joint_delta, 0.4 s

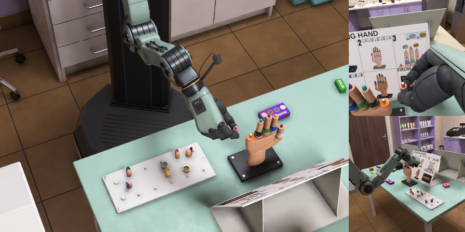R joints -30 18 109 16 -77 38, 568 413 220, -11 63 -77, 98 18 0, 1, tips 20 42 148, 22 70 150, 8 54 76, -13 52 67. Torso joints 669. Base. Camera 1562 367 1562, -60 -8 -79, -14 99 1

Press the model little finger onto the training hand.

R463521474509503491499t502512496i502488496m500499501r500500500
